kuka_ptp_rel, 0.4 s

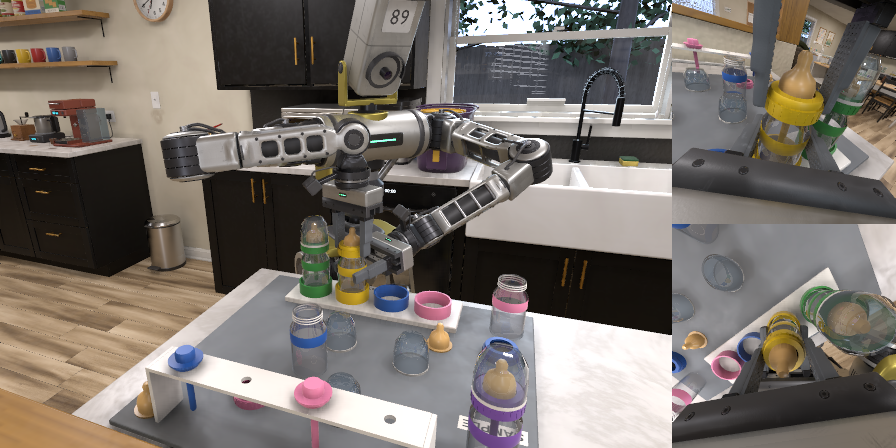R joints 98 60 -87 129 -81 95 141, 332 -205 131, 0 0 -100, -94 -33 0, 54. L joints 85 7 -119 106 -50 -27 -47, 333 -213 79, 14 -98 -17, -99 -14 0, 54. Torso joints 456. Base. Camera 1025 -578 450, -85 42 -33, 45 90 -2

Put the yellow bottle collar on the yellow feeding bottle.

R: PTP_REL {A1 3.08, A2 -0.01, A3 -3.03, A4 -0.05, A5 0.91, A6 -1.22, A7 17.24}
R: GRIP(64.5)
L: PTP_REL {A1 0.50, A2 -0.01, A3 0.04, A4 0.31, A5 0.54, A6 -0.06, A7 -0.11}
L: GRIP(48.3)
SET_torso({t1 -2.7})
